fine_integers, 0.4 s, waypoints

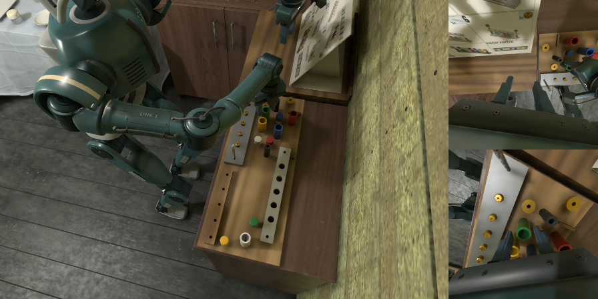R 478 78 69, 0 0 -100, 80 60 0, 42. L 506 267 231, 0 -1 -100, -29 -96 1, 42. Base. Camera 543 -554 917, -18 46 -87, 97 24 -7
47784,7775,6855,13969,28137,-1,4226,50563,26749,23139,31001,-4613,1,4184,0,0,0

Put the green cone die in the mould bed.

47746,7810,6054,13993,28108,23,4226,50554,26749,23146,31000,-4614,2,4184,-6,5,-1
